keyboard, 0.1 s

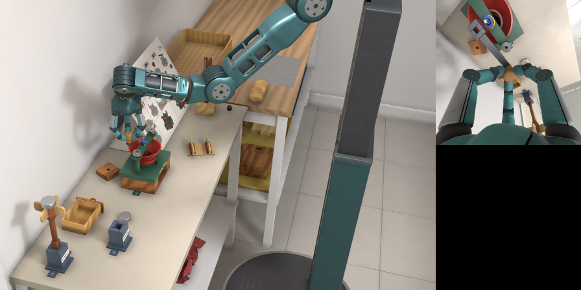R -236 992 1425, 0 100 0, 18 0 -98, 17, tips 0 -16 151, 16 9 151, -15 8 151. Base. Camera 1229, 2 58 81, 100 -4 0

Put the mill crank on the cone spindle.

> a1 f1 w1 e1 z20
